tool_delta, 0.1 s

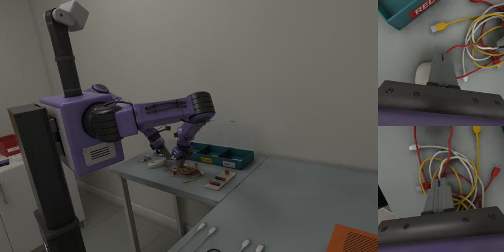R -109 532 1213, -26 90 35, 80 0 60, 2. L -173 522 1327, 44 90 4, 10 -1 -100, 1. Base. Camera 573, -3 26 96, 99 12 0

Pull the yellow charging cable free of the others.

R500500500500500500498 L498497498509497483499 B500500500
